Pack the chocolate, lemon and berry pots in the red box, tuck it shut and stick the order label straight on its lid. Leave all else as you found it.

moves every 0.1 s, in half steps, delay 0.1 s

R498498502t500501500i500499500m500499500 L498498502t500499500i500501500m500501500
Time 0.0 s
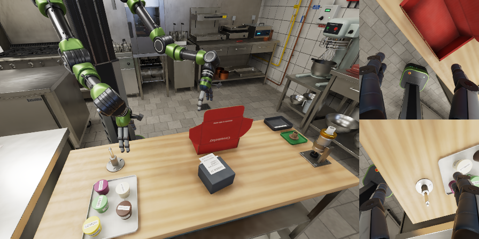C535 R445624390504600498495498400126t500425646i512574647m488574647e389552441 L539617453502600493448495415126t500575645i512426647m488426647e479553527

R497492493499504496500t500509500i500491500m500491500 L498482512497502495500t500491500i500509500m500509500
R493484481495512491500t500512500i500488500m500488500 L498458526491504489500t500488500i500512500m500512500
R489474462490520484500t500511500i500489500m500489500 L500428546485506480500t500489500i500511500m500511500
R485464449487526480500t500510499i500490499m500490499 L499402563480508473500t500489500i500511500m500511500
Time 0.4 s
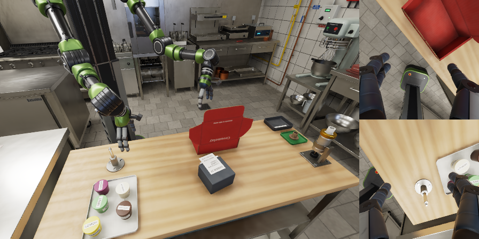C535 R445623388507600496491497400111t500435646i512563647m488563647e388553441 L539613455505599490447494415112t500565646i512436647m488436647e478555529

R484458439483532475500t500511500i500489500m500489500 L500388573478510469500t500489500i500511500m500511500
R483456435483534475500t500511500i500489500m500489500 L499380577476510466500t500489500i500511500m500511500
R485456433484534473500t500512500i500488500m500488500 L501380577477510464500t500489500i500511500m500511500
R485456433483534475500t500511500i500489500m500489500 L504380575477510464500t500489500i500511500m500511500
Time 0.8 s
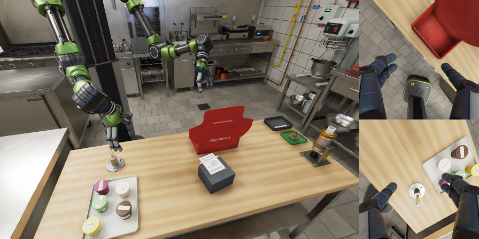C535 R443616377518597485473490404086t500448646i512551647m488551647e381557442 L540595466522595476441493419086t500552646i512449647m488449647e469565540

R487456434482534473500t500505500i500497500m500497500 L506380576477512464500t500489500i500511500m500511500
R485456433482534473500t500517498i500488499m500488499 L506380576476512466500t500489500i500511500m500511500
R485456433482534473500t500504500i500496500m500496500 L505380577474512466500t500489500i500512500m500512500
R485456433484534473500t500515498i500487499m500487499 L503380577474510466500t500488500i500512500m500512500
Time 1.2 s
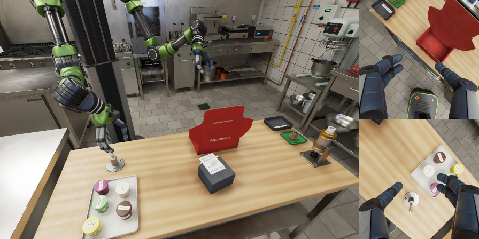C535 R441609365528591471452487413061t500462645i512540647m488540647e376560443 L541574478539584461435495424060t500539646i512462647m488462647e464570548

R485456433483534475500t500494500i500503500m500503500 L503380577477510464500t500488500i500512500m500512500
R485458433483534475500 L504382575477510464500t500495499i500504499m500504499
R487456434482534473500t500491501 L504392569478510467500t500484495i500512497m500512497
R487458434482534473500 L504406559480508473500t500495499i500503499m500503499
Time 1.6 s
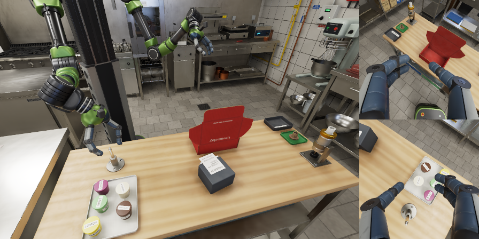C535 R439602353534583456434487426063t500460645i512540646m488540646e372561443 L542554491551568447430498429037t500528645i512473646m488473646e463571555

R487458434482536473500 L502434543487506480500t500487496i500510498m500510498
R487458434481536475500 L501462524t500504502i500498501m500498501
R487458434482534473500 Lt500495499i500505499m500505499
R487458434484534473500 Lt500507503i500497502m500497502
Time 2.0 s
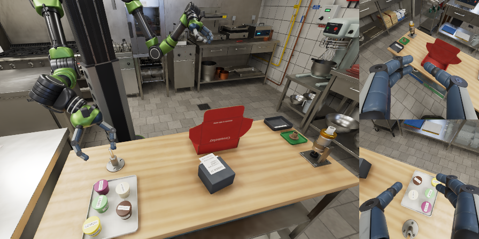C535 R437594341535572440419491442067t500457646i512541646m488541646e369562444 L543543497556558441427500431023t500519644i512479645m488479645e465571558

R486462439485532476500 Li500498501m500498501
R489464448487528480500
R491474464488520486500
hold
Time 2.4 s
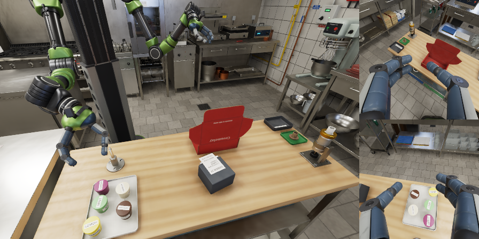C535 R435588331532563429409499458067t500457646i512541646m488541646e368562443 L543543497556558441427500431029t500524646i512478646m488478646e465571559

hold
hold
R500498502
hold
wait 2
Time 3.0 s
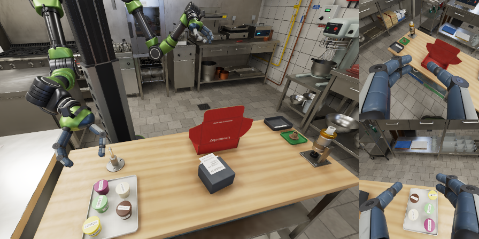C535 R434587329531560426408500461067t500457646i512541646m488541646e368562443 L543543497556558441427500431030t500524646i512477646m488477646e465571559

R497496504 L497498504
L495496503
hold
hold
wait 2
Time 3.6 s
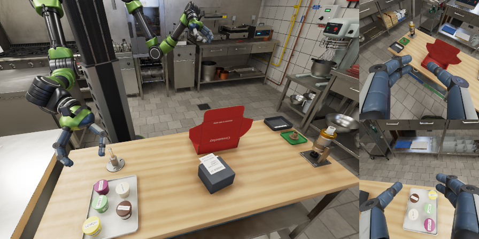C535 R434587329531560426408500461067t500457646i512541646m488541646e368562444 L543543497556558441427500431030t500524646i512477646m488477646e465571559

B502503497
B506511491
B513521482
R506498503500500500500 B520531473
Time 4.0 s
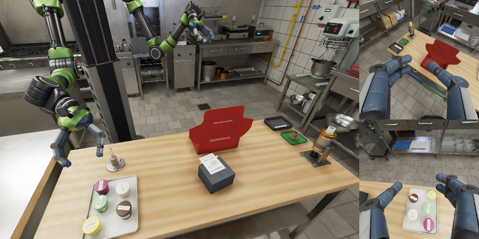C535 R433587329530560426407500462067t500457646i512541646m488541646e369562444 L544542495556557440426501433030t500524646i512477646m488477646e467571558

L513506506 B526540465
B530548459
B533553454
B536555451
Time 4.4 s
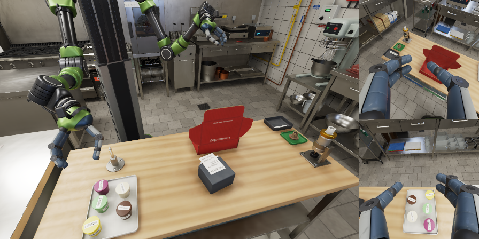C535 R431587327522560423404500472067t500457646i512541646m488541646e378562448 L560543481549558434419500441030t500524646i512477646m488477646e486571552

B537555450
B536554451
B533551454
B529546460
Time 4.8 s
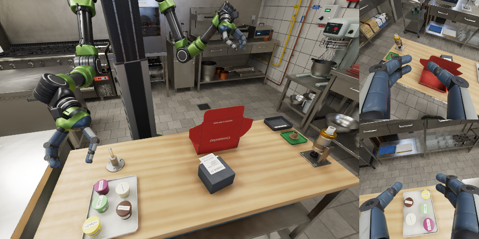C535 R427587326511560421401500487067t500457646i512541646m488541646e391562453 L576543459538558428412500453030t500524646i512477646m488477646e514571540

B524539466
B518530474
B512520482
B506509492
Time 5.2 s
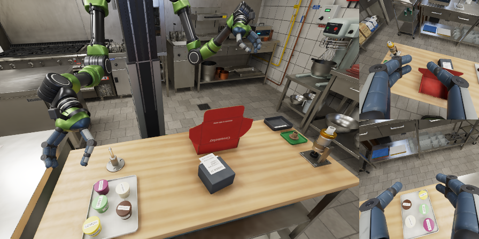C535 R425587325503560420400499496067t500457646i512541646m488541646e402562455 L586543444531558425408500462030t500524646i512477646m488477646e532571530

hold
hold
hold
hold
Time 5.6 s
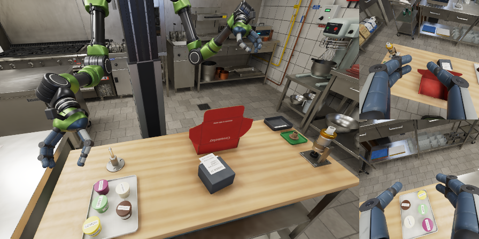C535 R423587325503560420400500497067t500457646i512541646m488541646e403562455 L585542442531557424407501462030t500524646i512477646m488477646e534571528

hold
hold
hold
hold
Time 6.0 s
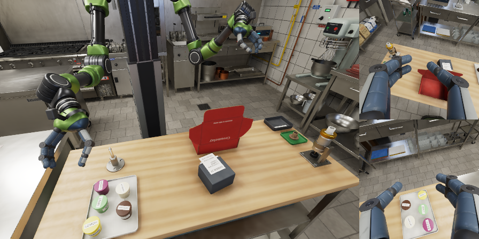C535 R424587325503560420400500497067t500457646i512541646m488541646e403562455 L586543442531558424407500462030t500524646i512477646m488477646e535571528

hold
hold
hold
hold
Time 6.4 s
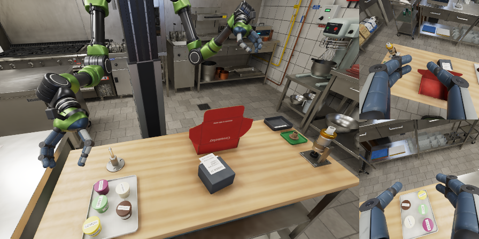C535 R423587325503560420400500497067t500457646i512541646m488541646e403562455 L585543442531558424407500462030t500524646i512477646m488477646e535571528

R502500502
R500506502e501506496 L500508502e500508498
R499518504e501518496 L499518504e500520498
R497532504e501534496 L497534504e500534498
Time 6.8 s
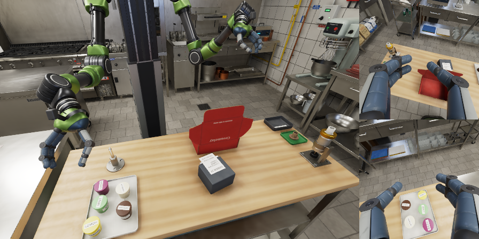C535 R424587325503560420400500497067t500457646i512541646m488541646e403563455 L586544442531558424407500462030t500524646i512477646m488477646e535571528

R498546502e501544496 L498546502e500546498
R500558502e501550496 L498558502e498554502
R500562502e500552498 L500562502e496556501
R500558502e500552498 L500560502e498554502
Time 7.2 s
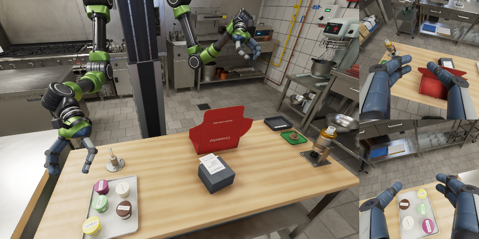C535 R423596325503560420400500497067t500457646i512541646m488541646e403569455 L585552442531558424407500462030t500524646i512477646m488477646e534578528

R500554502e500552498 L499554504e500554500
R500552502e501552496 L499552504e500554498
R500552502e501552496 L499552504e502554498
R500552502e501552496 L500554502e500554498
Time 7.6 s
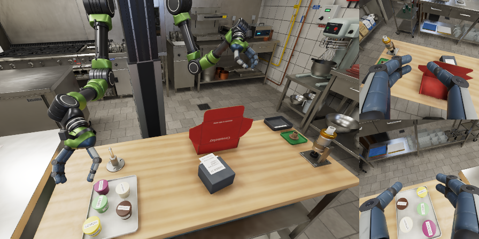C535 R424606325503560420400500497067t500457646i512541646m488541646e403579455 L585562442531558424407500462030t500524646i512477646m488477646e534588528

R498552502e500552498 L500554502e500554498
R498554502e500552498 L498554502e500554498
R497552504e500552498 L498552502e500554498
R499552504e500552498 L498552502e500552498
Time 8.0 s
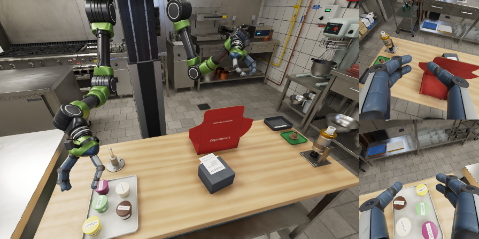C535 R423615325503560420400500497067t500457646i512541646m488541646e403588455 L585571442531558424407500462030t500524646i512477646m488477646e534597528

R499550504e500550498 L500550502e502552498
R500550502e501550496 L500550502e502552498
R500548502e501550496 L500548502e503552496
R500550502e501550496 L500550502e502552498
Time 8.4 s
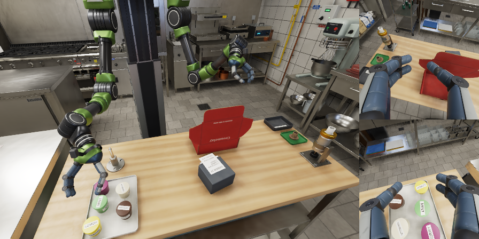C535 R423624325503560420400500497067t500457646i512541646m488541646e403597455 L585580442531558424407500462030t500524646i512477646m488477646e534606528

R500548502e501550496 L500550502e502552498
R500544502e501550496 L497544504e505550497
R500532502e501546496 L497534504e507544493
R500518502e501530496 Le507528493
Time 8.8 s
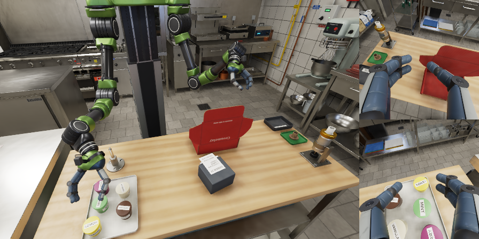C535 R423632325503560420400500497067t500457646i512541646m488541646e403606455 L585588442531558424407500462030t500524646i512477646m488477646e534615528

L500508502
hold
hold
R499524492500506500500
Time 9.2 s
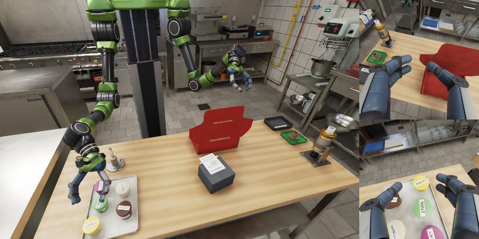C535 R424634325503560420400500497067t500457646i512541646m488541646e403610455 L585590442531558424407500462030t500524646i512477646m488477646e535618528

R499550480500512500500
R501574468500514500500
R499582464500512500500
R499580465500508500500
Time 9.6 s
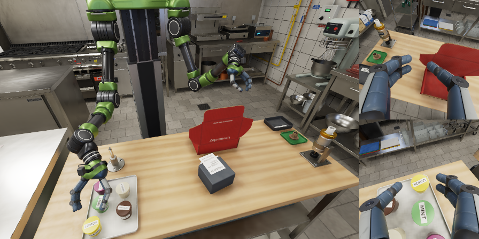C535 R423642321498560420400500502067t500457646i512541646m488541646e404608453 L585590442531558424407500462030t500524646i512477646m488477646e535618528

R498574469
R497564477
R498554484
R497534492
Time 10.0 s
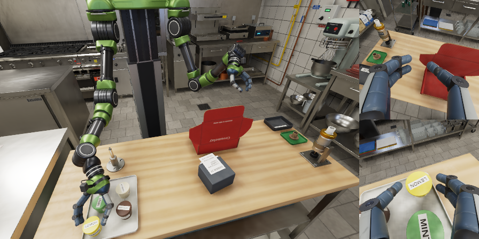C535 R423655316496560420400500505067t500457646i512541646m488541646e405603446 L585590442531558424407500462030t500524646i512477646m488477646e535618528

R499516496
hold
hold
hold
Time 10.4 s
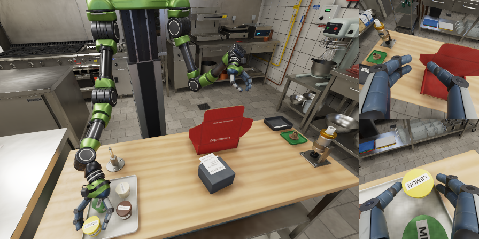C535 R423658314496560420400500505067t500457646i512541646m488541646e405600443 L585590442531558424407500462030t500524646i512477646m488477646e535618528

Rt500504500i500496500m500496500
Rt500505500i500495500m500495500
Rt500505500i500495500m500495500 L500498502
Rt500505500i500495500m500495500
Rt500505500i500495500m500495500
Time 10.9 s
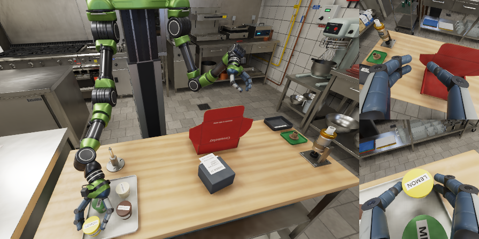C535 R423658314496560420400500505058t500462646i512537646m488537646e405600443 L585590442531558424407500462030t500524646i512477646m488477646e535618528

Rt500505500i500495500m500495500
Rt500505500i500495500m500501500
Rt500505500i500495500m500501500
Rt500502499i500498500m500498500
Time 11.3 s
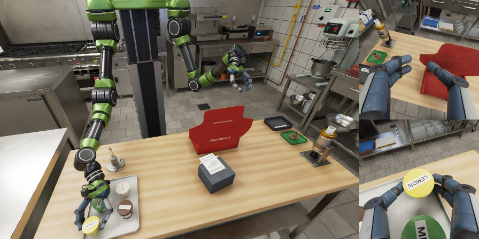C535 R423658314496560420400500505050t500467646i512533647m488534647e405600443 L585590442531558424407500462030t500524646i512477646m488477646e535618528

Rt500505498i500495499m500494499
R499494504t500506498
R499470504i500493499
R501442504i500492499
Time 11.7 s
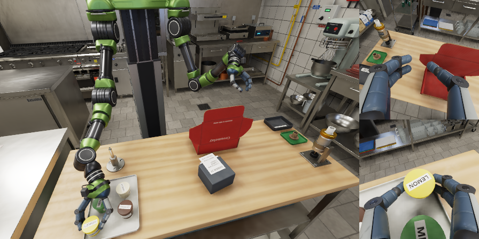C535 R423658314496560420400500505047t500469645i512533647m488532646e405600443 L585590442531558424407500462030t500524646i512477646m488477646e535618528

R503414507t500505500
R508402513t500506500
R527416540500496500500t500506499m500496500
R549438568500492500500
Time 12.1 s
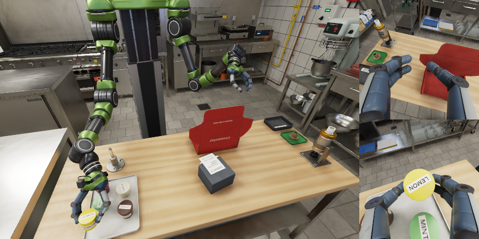C535 R424645316496560420400500505045t500469645i512531647m488532646e405603447 L585590442531558424407500462030t500524646i512477646m488477646e535618528

R567468594500488500500
R578482606500488500500
R583492611500486500500
R583494613500486500500
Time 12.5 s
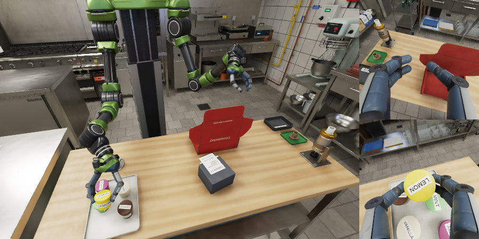C535 R435639330501561420400500499044t500470645i512531647m488532646e407612459 L585590442531558424407500462030t500524646i512477646m488477646e535618528

R583496611498486500500
R583496613498486500500
R583496611500488500500
R583494611500488498500
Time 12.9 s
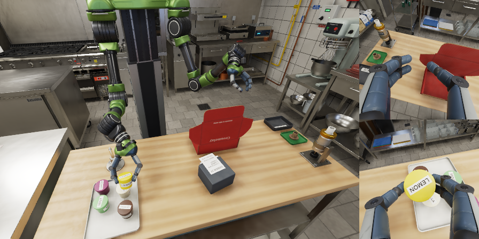C535 R450638349507560420400499491044t500470645i512531647m488532646e410619473 L586590442531558424407500462030t500524646i512477646m488477646e535618528

R583494611500486498500
R583496611500486498500
R584496609500486500500
R586496609500486500500
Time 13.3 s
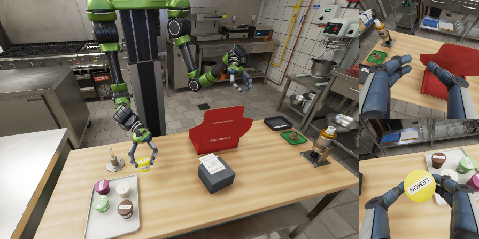C535 R465638367513560421401500483044t500470645i512531647m488532646e410623486 L586590442531558424407500462030t500524646i512477646m488477646e535618528

R586496607500486500500
R588496607500486500500
R590498606500486500500
R592498604500486500500
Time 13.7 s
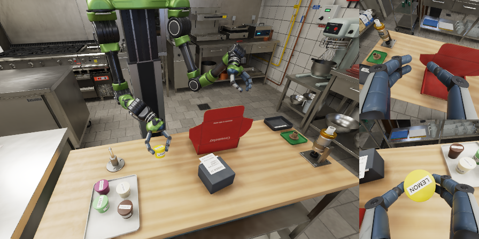C535 R480637385519560423403499476044t500470645i512530647m488532646e409625495 L586590442531558424407500462030t500524646i512477646m488477646e535618528

R595496600500486498500
R598498595500486498500
R605496588500484498500
R610496578500484500500
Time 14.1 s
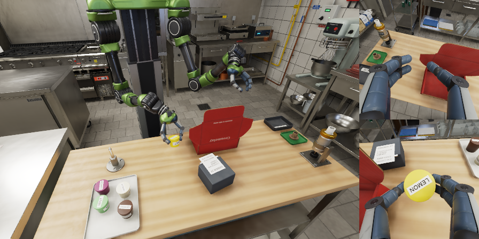C535 R497637402525560424405500468044t500470645i512530647m488532646e409625500 L586590442531558424407500462030t500524646i512477646m488477646e535618528

R618496567500484500500
R623498558500486500500
R628498548500486498500
R632498541500486498500
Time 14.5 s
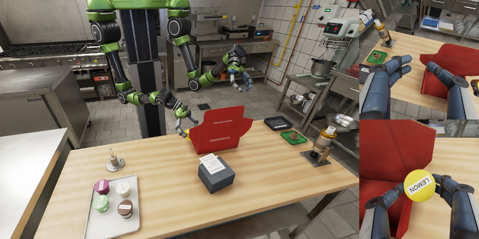C535 R518637413531560427408499460044t500470645i512530647m488532646e416624498 L586590442531558424407500462030t500524646i512477646m488477646e535618528

R632498535500486498500
R633498531500486500500
R632498527500486500500
R630498522500486500500
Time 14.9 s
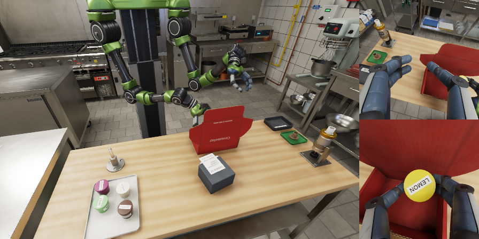C535 R541637418537560429412499453044t500470645i512530647m488532646e429621492 L586590442531558424407500462030t500524646i512477646m488477646e535618528

R615498518502488498500
R595498513502490498500
R559496510
R527496506500496500500
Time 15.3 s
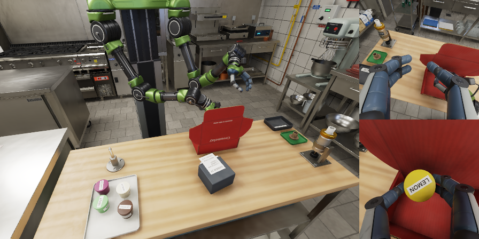C535 R561637421542560432415500448044t500470645i512530647m488531646e444614488 L586590442531558424407500462030t500524646i512477646m488477646e535618528

hold
hold
hold
hold
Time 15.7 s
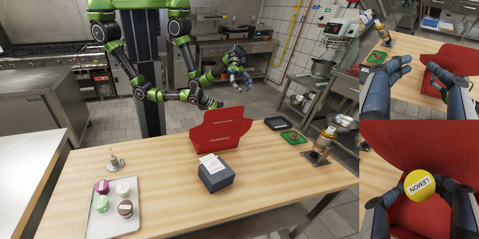C535 R563637421542560432415500447044t500470645i512530647m488531646e447612487 L586590442531558424407500462030t500524646i512477646m488477646e535618528

hold
hold
R496498499
R494498499t500505500i500493498m500495499
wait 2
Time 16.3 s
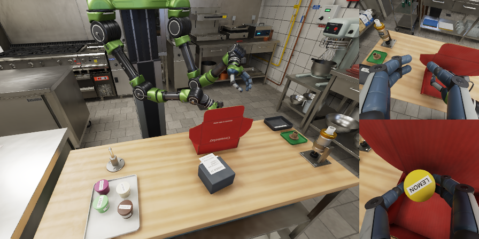C535 R563637421542560432415500447044t500469645i512530646m488531646e446612487 L586590442531558424407500462030t500524646i512477646m488477646e535618528

hold
R500520500
R500542498
R500562498
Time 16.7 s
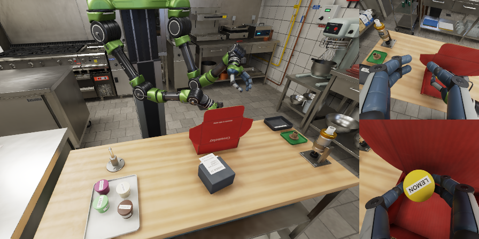C535 R563639421542561433415500447044t500469646i512529646m488531646e446612487 L586590442531558424407500462030t500524646i512477646m488477646e535618528

R500568498
R498570500
R498566500
R498554502
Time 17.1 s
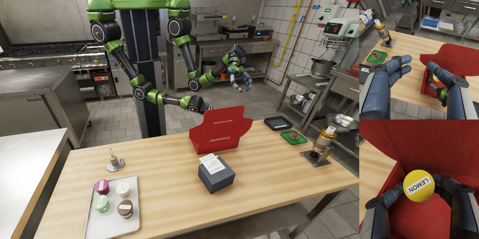C535 R563651420542560432415500447044t500469646i512529646m488531646e447612486 L586590442531558424407500462030t500524646i512477646m488477646e535618528

R498540502
R498522502
hold
hold
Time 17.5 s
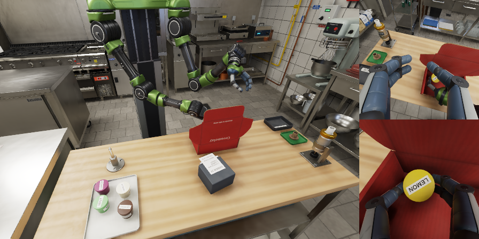C535 R563657420542560432415500447044t500469646i512529646m488530646e447611486 L586590442531558424407500462030t500524646i512477646m488477646e535618528

hold
Rt500503500i500498500m500498500
Rt500501500i500500501m500500501
Rt500499500i500501500m500502500
Rt500497500i500502500m500503500
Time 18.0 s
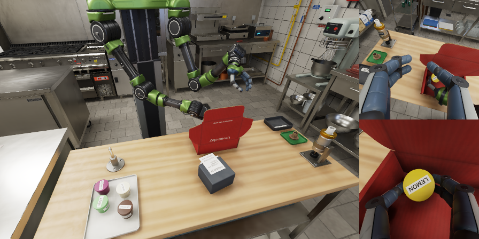C535 R563657420542560432415500447045t500468646i512530647m488531646e448611486 L586590442531558424407500462030t500524646i512477646m488477646e535618528

Rt500496499i500503499m500504499
Rt500491500i500508500m500508500
Rt500493500m500506500
hold
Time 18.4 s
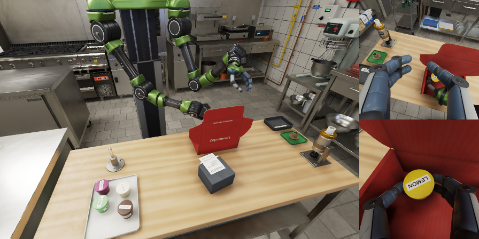C535 R563658420542561433415500447054t500464646i512534646m488535646e448611486 L586590442531558424407500462030t500524646i512477646m488477646e535618528

Rt500499500
hold
R495484503
R493460507
R488432514
